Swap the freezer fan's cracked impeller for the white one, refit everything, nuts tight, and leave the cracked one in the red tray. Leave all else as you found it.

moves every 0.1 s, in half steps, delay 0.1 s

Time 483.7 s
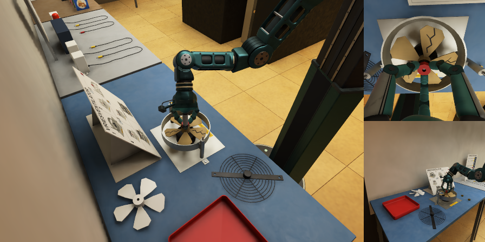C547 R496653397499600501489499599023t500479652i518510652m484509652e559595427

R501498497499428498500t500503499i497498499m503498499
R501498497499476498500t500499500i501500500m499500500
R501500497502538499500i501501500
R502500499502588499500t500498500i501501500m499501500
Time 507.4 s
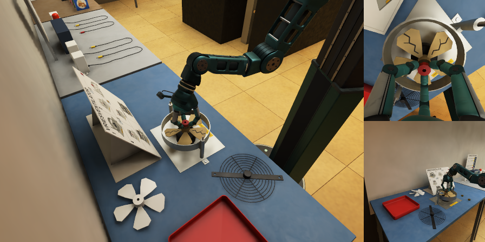C547 R496652396501600500578500563027t500478653i519511653m482511653e572602426

Rt500503499i495497498m504498498
Rt500507497i490494495m509495495
R500500500t500508496i487493494m512493494
Rm511494495
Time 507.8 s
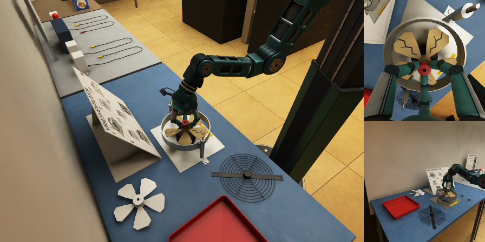C547 R496652396500600500586500552024t500480653i518510653m483510652e573603426

R500498500500492500500i489494495
R500498500500454500500
R500498500499412498500
R498500501500388500500
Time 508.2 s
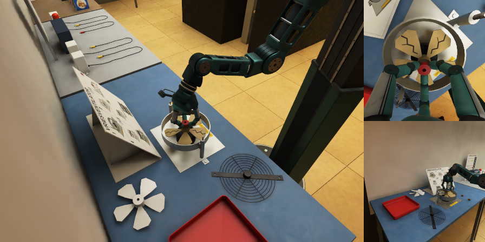C547 R496652396500600501573500569024t500480652i518510653m483510652e572603426

R498500501500384500500t500509496i487493494m511494495
R500498500500382500500t500510496i486492493m513493494
R500498500499382498500t500511495i485492492m514492493
R497500499499382498500
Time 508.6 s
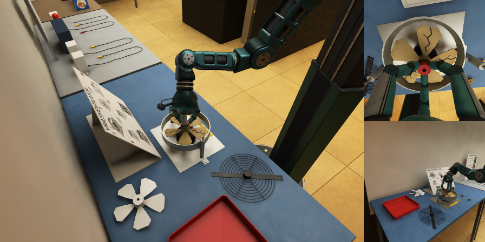C547 R496652396500600501499499600023t500480652i518510653m483510652e562598427

R499498498499392498500t500508496i488494494m510494495
R501498497500428500500t500503499i496498499m504498499
R501498497500476500500t500499500i501500500m499500500
R499498498500540500500t500498500i501501500
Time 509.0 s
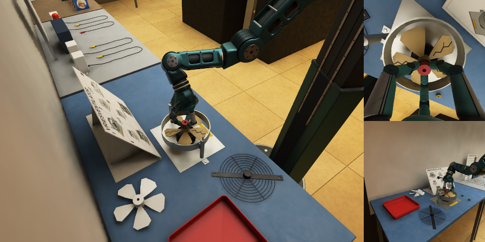C547 R496652396500600500440500580024t500479652i518510653m483510653e550589425

R500500500500590500500t500498500i502501500m499501500
R503502501500614500500t500498500i502501500m499501499
R502500499501618502500t500495500i505503500m496502499
R500500500501616502500
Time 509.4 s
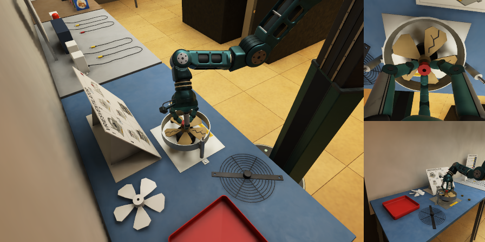C547 R496652396500600500497500600029t500476652i520512653m481511652e558595427

R500500500500618500500t500503500i496498499m503499500
R500502500500618500500t500505500i495497500m503498501
R501500497501610502500
R501498497500570504500t500505500i496498500m504498500
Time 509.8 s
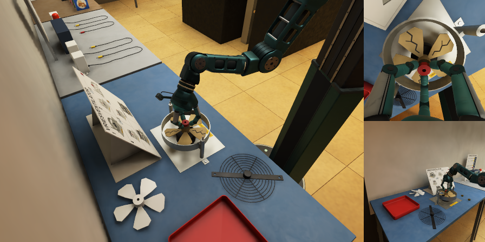C547 R496652396501600500572499569028t500477652i519511653m481511653e570602427

R502498499501522502500t500505500i500500499m505497500
R501500502502460499500t500505500m501499499
R501500502502412499500t500504498i493496497m505497497
R501502502500388500500t500507496i488493495m510495495
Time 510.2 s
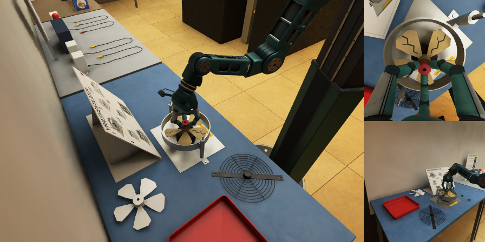C547 R496651396500600500573500568026t500480653i520511653m482511653e572602426

R501502502500382500500t500511494i484490493m515492492
R500500500499380498500
R499500498499382498500
R497500499499384498500i486492493
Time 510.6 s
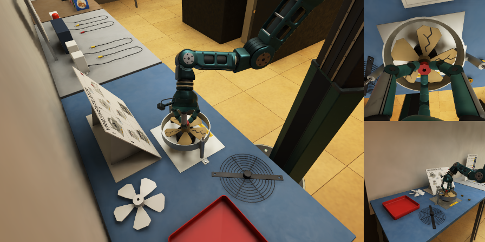C547 R496652396500600501499499600023t500480652i518510652m483510652e562598427

R500500500499390498500
R502498499499428498500
R502498499500470500500
R500496500500494500500t500509496i488493495m511493495
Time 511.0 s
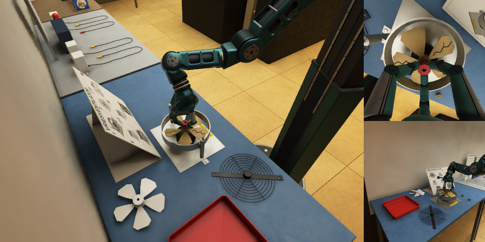C547 R496652396500600500440500580023t500480652i518510652m483510652e550589425

R500492500t500508496i490494495m510494495
Ri490494496m509495496
Ri490494496
Rt500508497
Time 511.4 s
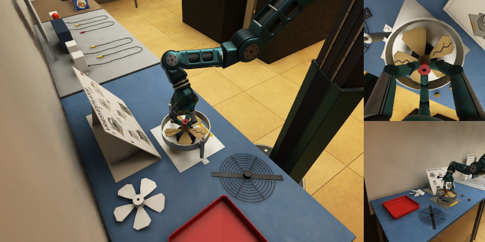C547 R496651396500600500439500580024t500480652i518510653m483510652e549588424

hold
R500498500
R502494499500504500500
R502488499500510500500
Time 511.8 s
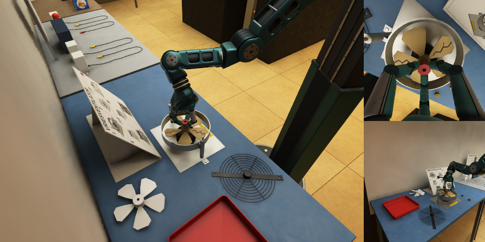C547 R496650396500600500440500580024t500480652i518510653m483510652e549588424

R500482500500516500500
R499476503500520500500
R498472514500524500500
R496468530500530500500
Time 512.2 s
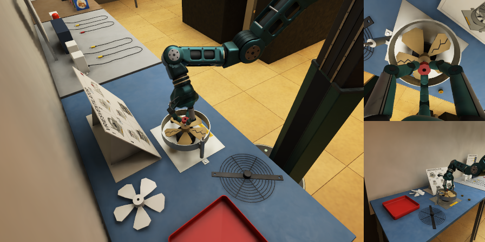C547 R496646396500600500450500586024t500480652i518510653m483510652e551590425

R494468553500534500500i491493495m509494496
R492470570500538500500i491493495m509494496
R492474578500538500500i491493495m509494496
R490476579500538500500i491493496m509494496
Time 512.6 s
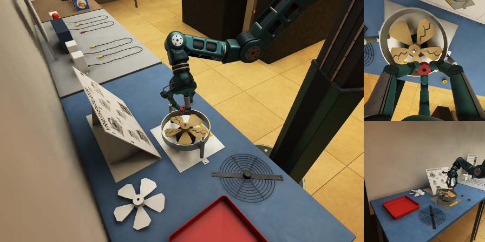C547 R494640408500600500473500596024t500480652i518510653m483510652e554593430

R489484582500538500500i491493496m509494496
R489492582500538500500i491493496m509494496
R489498582502538499500i491493495m509494495
R489502582502540499500i491493495m509494495
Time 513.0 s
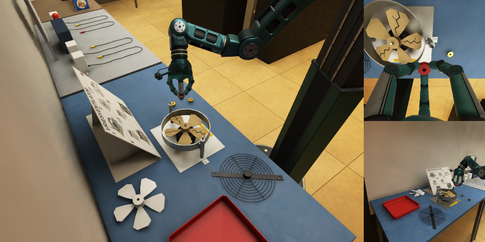C547 R492637425500600499500501600024t500480652i518510653m483510653e556594438

R490512579500540500500i491493495m509494495
R490524575500538500500i491493496m508494496
R492538570500538500500i491493496m508494496
R492548565503538501500i491493496m508494496
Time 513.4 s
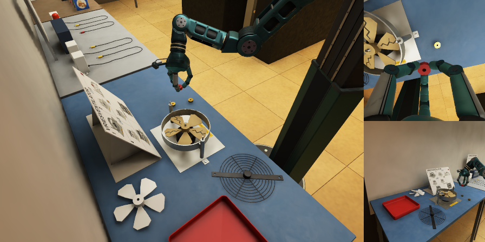C547 R490640441500600499527500596024t500480652i518510653m483510652e558595445

R493554562503538501500t500510496i490492495m510493495
R491556563501538502500t500511495i488491494m511492494
R491556563501538502500t500512495i487490493m512491494
R492554561501538502500i487490493m512491494
